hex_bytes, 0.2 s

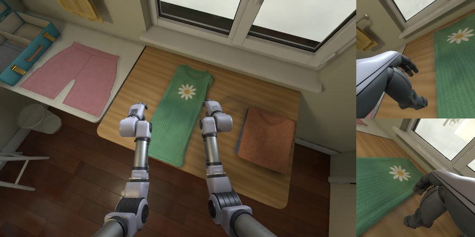R 155 810 353, -9 99 14, -4 -15 99, 63, tips 15 8 124, 24 85 125, 5 86 125, -14 87 121, -36 86 110. L -188 810 336, 6 99 15, 5 15 -99, 63, tips 15 -8 125, 24 -86 125, 5 -86 125, -14 -86 122, -36 -87 109. Base. Camera 921, 0 93 36, 100 0 0

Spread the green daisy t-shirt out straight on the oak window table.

80080080080080080058780080080080080080080080080080080080080080080080080080080080080057A800800800800800800800800800800800800800800800840AA16F0
